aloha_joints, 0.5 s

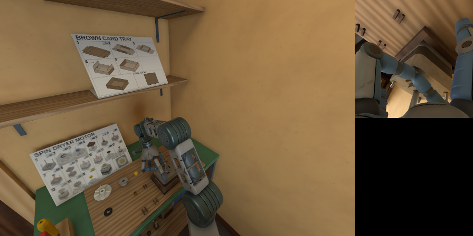R joints 17 -36 29 93 -7 82 99, 513 61 99, -39 -11 -91, 28 -96 0, 1, tips 0 -10 128, 98 0 156, 0 10 128, -99 0 155. Torso joints 581. Base. Camera 24 128 729, 80 -33 -50, -38 -93 0
[0.302, -0.623, 0.501, 1.617, -0.114, 1.440, 1.723, 0.01, 0.000, -0.010, 0.128, 0.098, 0.000, 0.156, 0.000, 0.010, 0.128, -0.099, 0.000, 0.155, 0.581, 0.000, 0.000, 0.000]

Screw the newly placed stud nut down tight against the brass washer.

[0.259, -0.532, 0.488, 1.640, -0.195, 1.429, 1.826, 0.00, 0.000, 0.004, 0.111, 0.097, 0.000, 0.156, 0.000, -0.012, 0.101, -0.098, 0.000, 0.156, 0.581, 0.000, 0.000, 0.000]
